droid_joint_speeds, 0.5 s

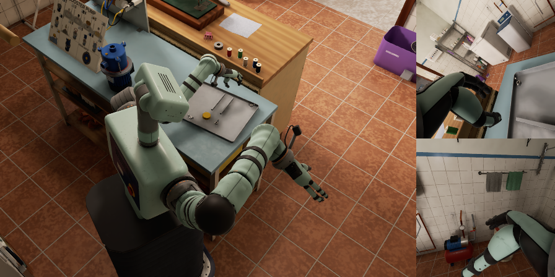R joints 24 147 7 130 -119 105 -50, 369 -393 480, 68 -20 -71, -26 -96 2, 81, tips 13 -10 103, 18 89 104, 3 90 105. L joints 35 19 21 87 53 -90 -2, 602 360 120, 20 4 -98, -94 28 -18, 39, tips 13 -14 104, 20 -65 105, 5 -65 105. Torso joints 271. Base. Camera -208 -745 1438, 32 53 -79, 86 -51 1

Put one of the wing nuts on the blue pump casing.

[0.01, 0.00, 0.00, 0.01, 0.00, 0.00, 0.00, 0.00, 0.000, 0.000, 0.000, 0.000, 0.000, 0.000, 0.000, 0.000, 0.000, 0.61, 0.02, -0.21, -1.21, -0.06, 0.27, -0.29, 0.51, 0.000, 0.000, 0.000, 0.000, 0.000, 0.000, 0.000, 0.000, 0.000, 0.000, 0.000, 0.000, 0.000]
